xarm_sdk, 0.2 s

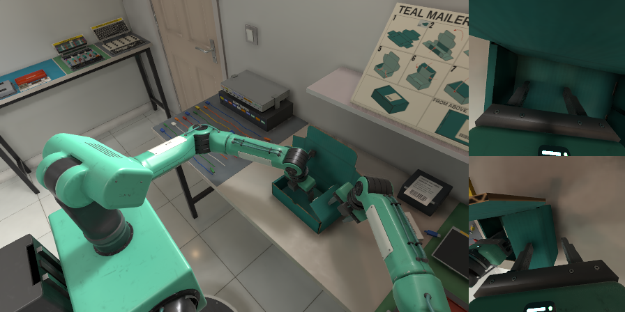R 652 -133 88, 5 40 -91, 0 -92 -40, 60. L 665 37 15, 25 0 -97, 2 -100 0, 70. Base. Camera 116 -423 895, 37 62 -69, 80 -59 -10
right.set_servo_cartesian([651.7, -132.8, 88.2, -156.2, -2.9, -1.0])
right.set_gripper_position(464)
left.set_servo_cartesian([665.5, 36.7, 14.8, 180.0, -14.3, 1.1])
left.set_gripper_position(541)
base.move(0.0, 0.0, 0.0)

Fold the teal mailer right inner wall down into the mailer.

right.set_servo_cartesian([651.2, -111.7, 76.4, -162.9, -11.1, -2.6])
right.set_gripper_position(465)
left.set_servo_cartesian([665.0, 36.4, 5.9, 179.9, -14.1, 1.0])
left.set_gripper_position(542)
